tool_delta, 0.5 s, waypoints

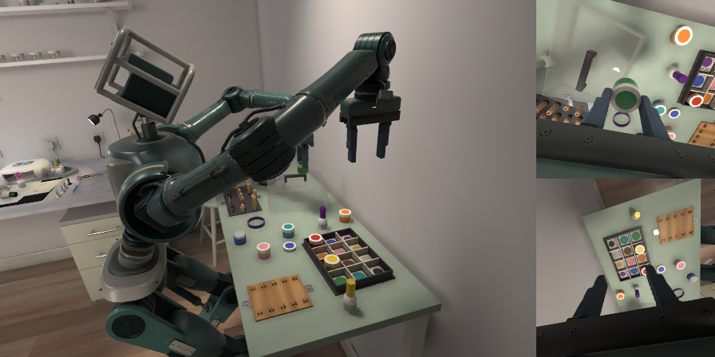R 197 234 617, -1 100 1, -98 0 -20, 57. L 94 396 1003, 0 100 1, 23 1 -97, 41. Base. Camera 596, -3 41 91, 100 7 0

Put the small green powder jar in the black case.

R501500500500500500500 L500501500500500500497 B499431499
